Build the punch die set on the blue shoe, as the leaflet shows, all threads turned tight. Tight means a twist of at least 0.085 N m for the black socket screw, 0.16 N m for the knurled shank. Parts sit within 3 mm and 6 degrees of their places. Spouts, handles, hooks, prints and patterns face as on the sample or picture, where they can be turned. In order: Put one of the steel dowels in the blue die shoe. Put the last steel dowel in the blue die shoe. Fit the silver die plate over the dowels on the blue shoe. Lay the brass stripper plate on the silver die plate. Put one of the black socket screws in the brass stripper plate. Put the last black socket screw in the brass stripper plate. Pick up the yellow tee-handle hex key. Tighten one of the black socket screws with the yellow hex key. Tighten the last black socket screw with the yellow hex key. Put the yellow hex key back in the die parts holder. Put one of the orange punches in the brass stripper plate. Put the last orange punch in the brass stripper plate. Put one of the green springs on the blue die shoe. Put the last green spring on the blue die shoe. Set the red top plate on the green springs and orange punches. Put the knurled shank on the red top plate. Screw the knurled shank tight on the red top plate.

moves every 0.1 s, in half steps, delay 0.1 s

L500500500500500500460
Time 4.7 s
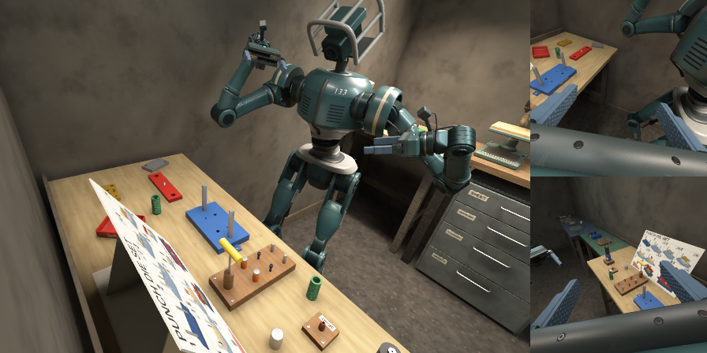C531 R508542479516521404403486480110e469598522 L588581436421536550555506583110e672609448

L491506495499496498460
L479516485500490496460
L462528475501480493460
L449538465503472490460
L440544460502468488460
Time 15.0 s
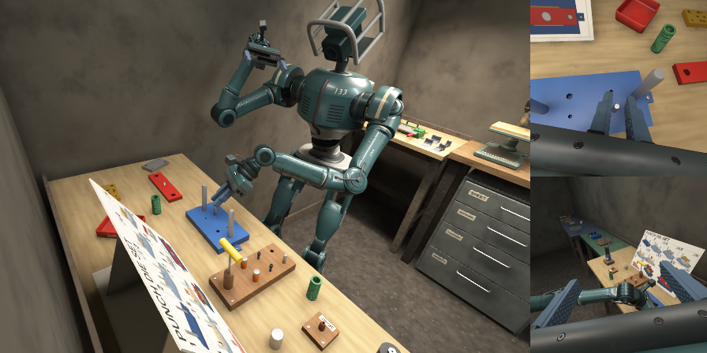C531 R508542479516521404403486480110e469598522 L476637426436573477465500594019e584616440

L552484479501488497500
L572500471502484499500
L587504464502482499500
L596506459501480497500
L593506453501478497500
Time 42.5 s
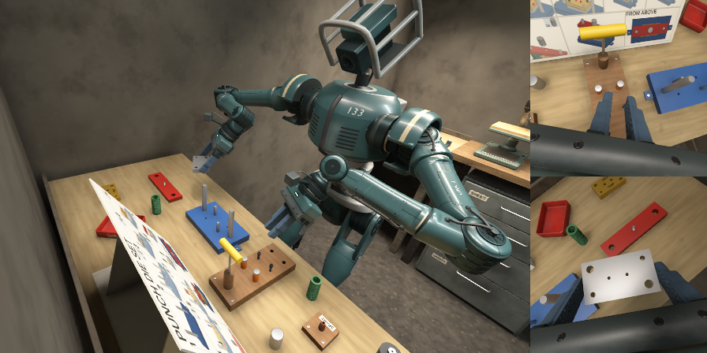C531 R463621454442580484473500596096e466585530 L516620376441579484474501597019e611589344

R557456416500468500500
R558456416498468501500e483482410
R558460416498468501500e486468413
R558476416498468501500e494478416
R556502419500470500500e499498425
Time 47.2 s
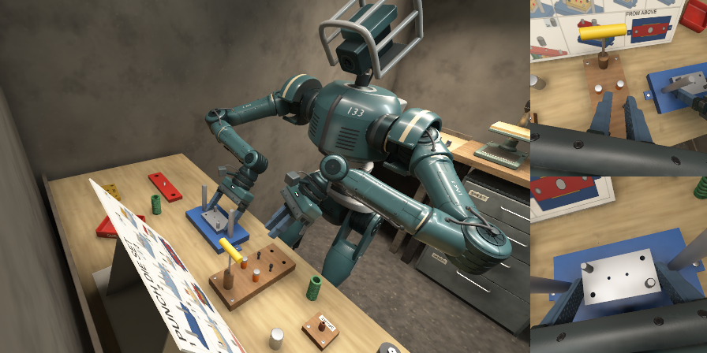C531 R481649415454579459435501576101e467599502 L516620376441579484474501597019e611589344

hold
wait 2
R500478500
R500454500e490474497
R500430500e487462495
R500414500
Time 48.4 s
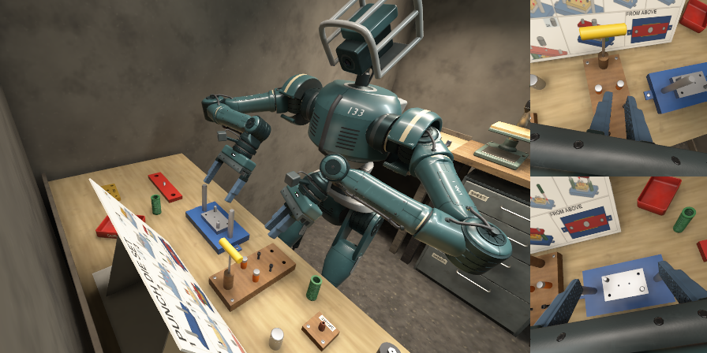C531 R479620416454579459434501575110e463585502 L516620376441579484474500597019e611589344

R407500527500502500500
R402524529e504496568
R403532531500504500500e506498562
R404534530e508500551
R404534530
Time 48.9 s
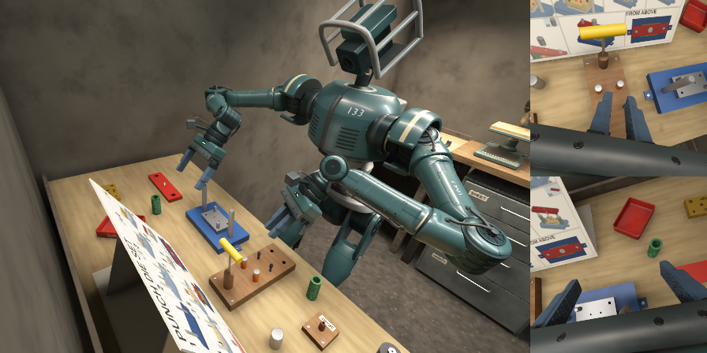C531 R452620424453579461437501577110e464582521 L516620376441579484474500597019e611589344

R404534530499502503500
R404534530499504503500
R405534528
R404532530500504500500
R404532530
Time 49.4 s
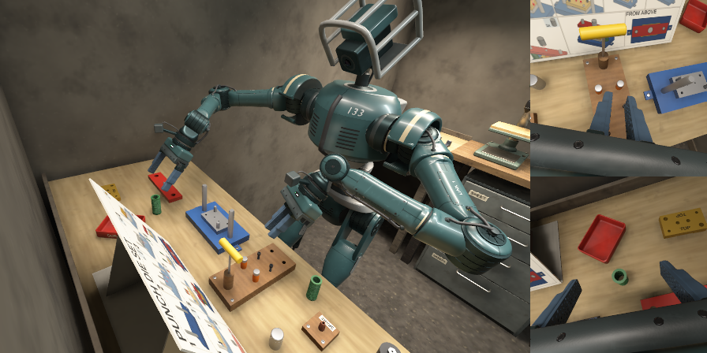C531 R429629431452579462438500578110e465583527 L516620376441579484474500597019e611589344

R404532530
R406534530501502502500
R405534528501504502500e497506482
R405532528e493502473
R408530529500502500500
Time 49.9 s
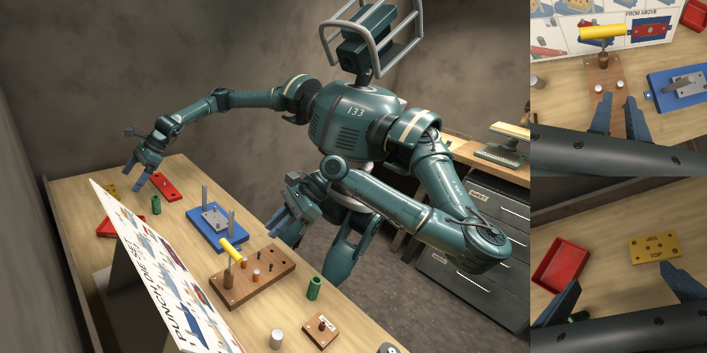C531 R404638439451579463440500580110e465585526 L516620376441579484474501597019e611589344

R419530524500502500500
R435528520
R460530512501502502500
R481532506
R494522500
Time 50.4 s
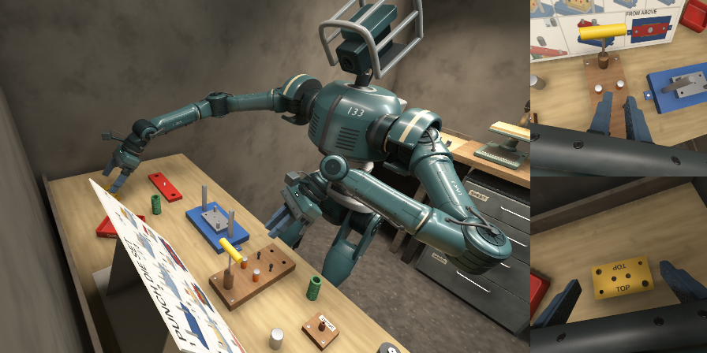C531 R384646445450579464441499581110e464588517 L516620376441579484474501597019e611589344

hold
hold
hold
R501512497
R503526497499500498500
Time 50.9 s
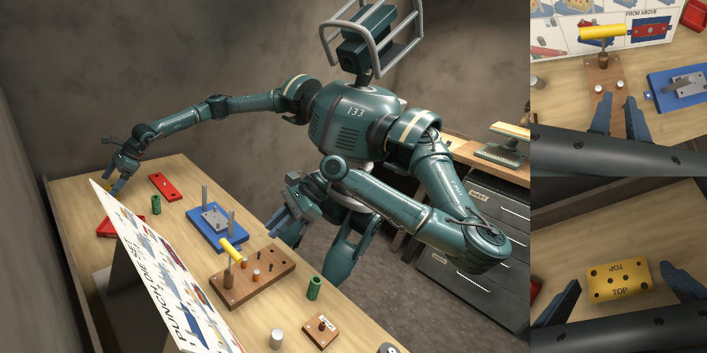C531 R383649445450579465441499581110e464589516 L516620376441579484474500597019e611589344

R503532497
R501526497
R501514497
hold
hold
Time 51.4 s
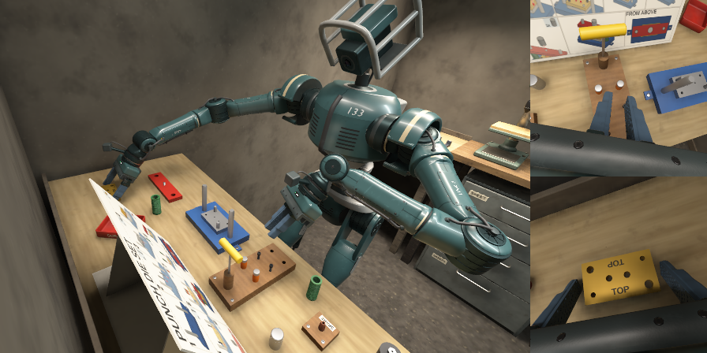C531 R384655444450579464441500581110e465592513 L516620376441579484474500597019e611589344

R500500500500500500460
R500500500500500500460
R500500500500500500460
R500500500500500500460
R500500500500500500490
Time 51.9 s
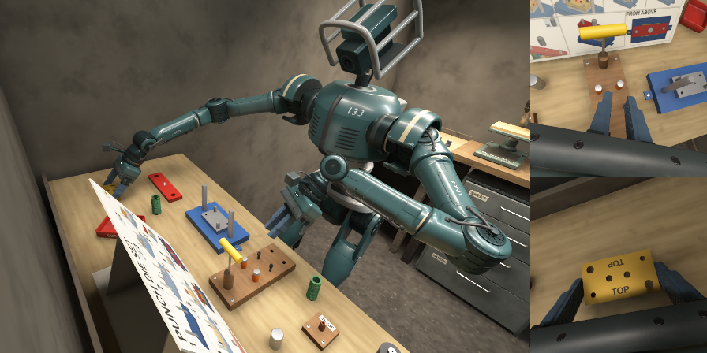C531 R384655444450579464441500581096e465592513 L516620376441579484474500597019e611589344

R500500500500500500490
R500500500500500500490
hold
hold
hold
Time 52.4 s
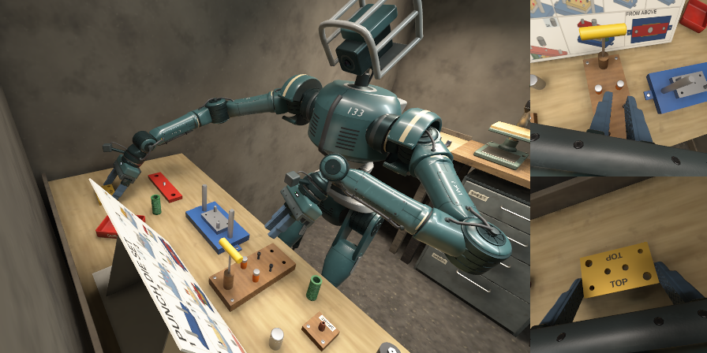C531 R384655444450579464441500581096e465592513 L516620376441579484474500597019e611589344

hold
R502476499
R509454496
R527434482
R550432469498498501500
R571442456
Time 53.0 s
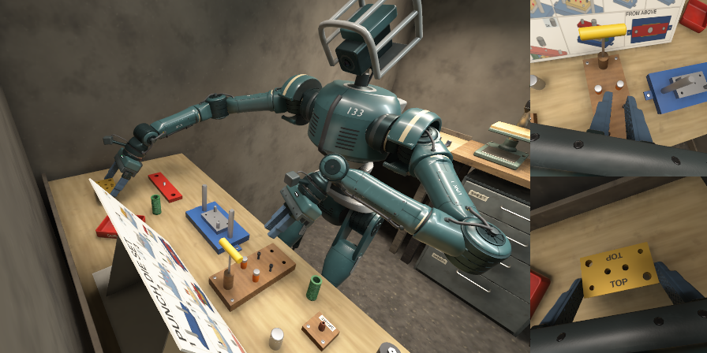C531 R388646442451579465441500581096e464589517 L516620376441579484474501597019e611589344

R582460452500498500500
R588468447500496500500
R588470447
R589468448498496501500
R591468452
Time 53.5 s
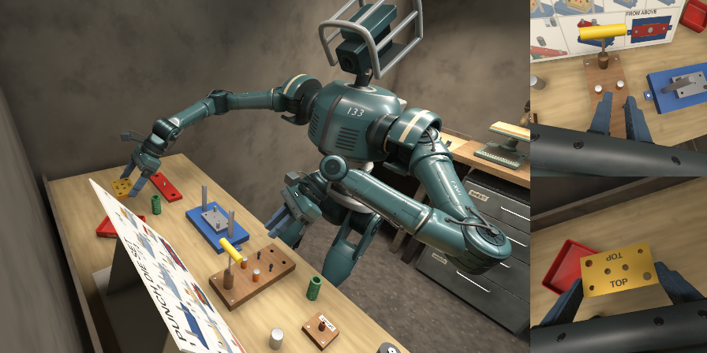C531 R410637430451579464440500580096e464585520 L516620376441579484474500597019e611589344

R593468458e497494486
R595468463498498501500e497492486
R596470470500496500500e497492486
R597470473500496500500e497496482
R599470477e497498477
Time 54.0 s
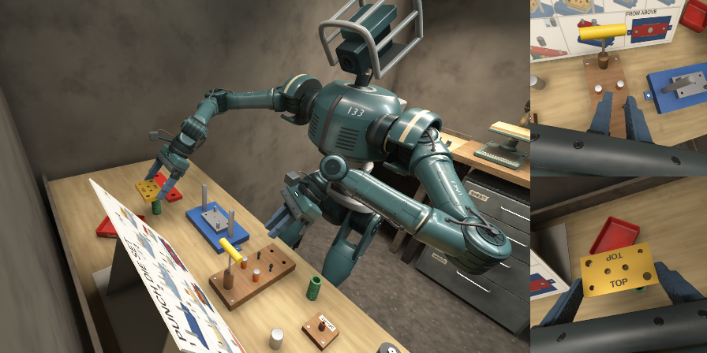C531 R435629420452579462438500578096e463584517 L516620376441579484474501597019e611589344

R598470481498498501500e497496477
R601468487498496501500
R602470491
R603474493500496500500
R601484493
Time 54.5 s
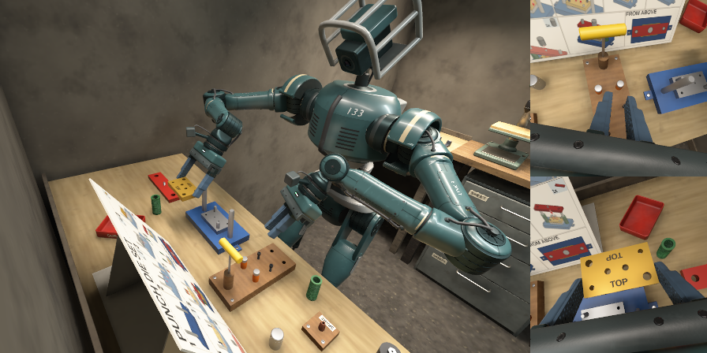C531 R461621417453579461436500577096e463583510 L516620376441579484474501597019e611589344

R593512495
R580544495500498500500
R550568497
R523574499
R506564500e508528503
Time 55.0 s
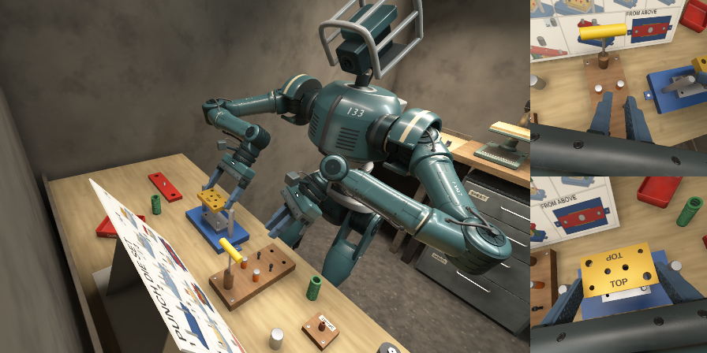C531 R481630415454579460435501576096e464589501 L516620376441579484474500597019e611589344

R503546501e505516502
R501520502
R501506502
hold
hold
R507496506498500505500
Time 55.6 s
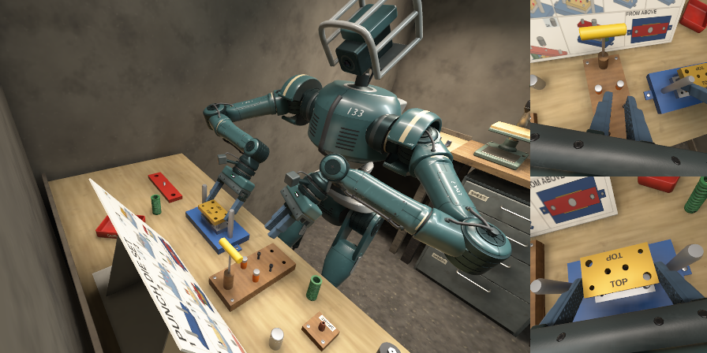C531 R481639416454579460435501576096e465594501 L516620376441579484474500597019e611589344

R513496512497502508500
hold
R505496502
hold
hold
R500504500
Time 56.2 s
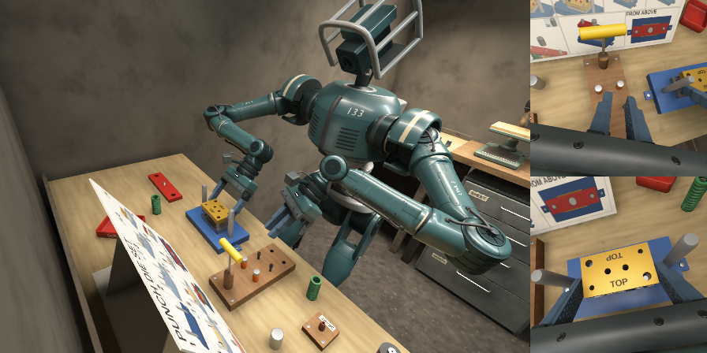C531 R483639417451577459436500577096e466595501 L516620376441579484474500597019e611589344

R500510500
R501514502499500503500
R501510502
R503506501
hold
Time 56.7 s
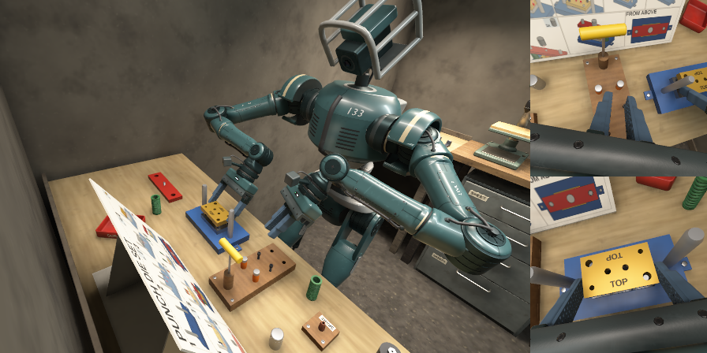C531 R483641417450576459436499576096e466596501 L516620376441579484474501597019e611589344

hold
hold
R500514500
R500526500500500496500
R501532502502500495500
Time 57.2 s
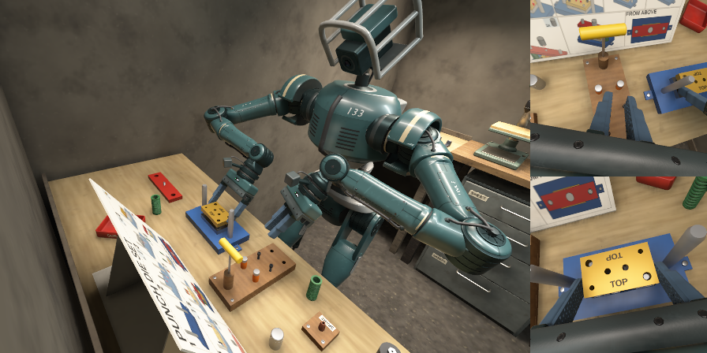C531 R483643417450576459436499576096e466597501 L516620376441579484474500597019e611589344

R503528501502500495500
R501510502499500498500
R501500502498500501500
R501498502
hold
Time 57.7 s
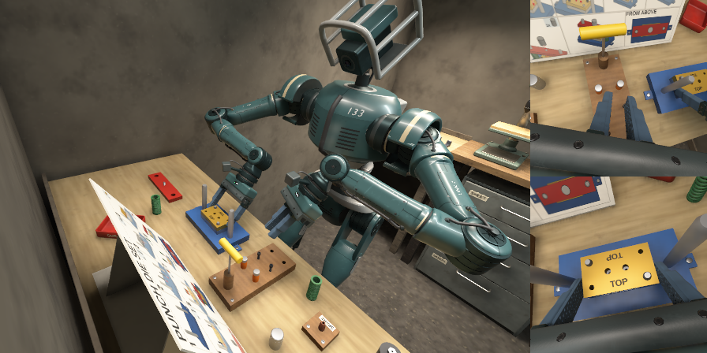C531 R483645417451577459435500576096e467598502 L516620376441579484474500597019e611589344

R500496500
hold
R500500500498500501510
R500500500498500501505
hold
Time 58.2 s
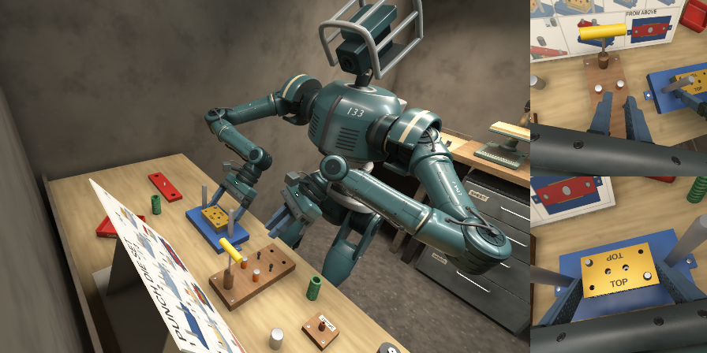C531 R483645417451577458435500576105e467598502 L516620376441579484474500597019e611589344

hold
hold
hold
R500478500 L509488490500504500500
R502456499502502499500e492476490 L518474480500510500500
R514452498503502497500e492474481 L530458468501516502500
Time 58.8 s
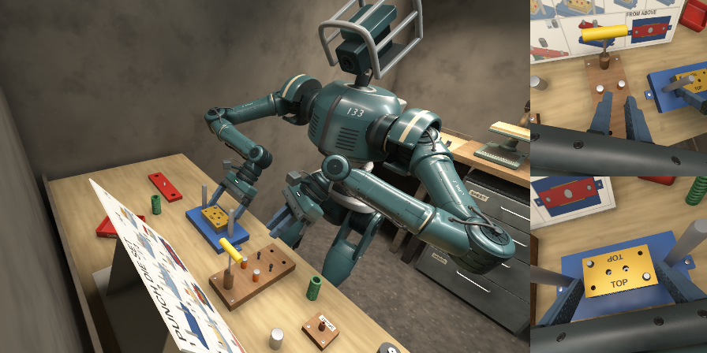C531 R483641417451577459436500577101e466596501 L518618374440579486477501597019e615587344

R532460498504504494460 L537446459503522501500
R558480498508506488460 L543440452502524499500
R580494495510510481460e513500432 L545438451500524500500
R598504492512512476460e516482413 L545438451500526500500
R603504488515514474460e519466404 L545438451500526500500
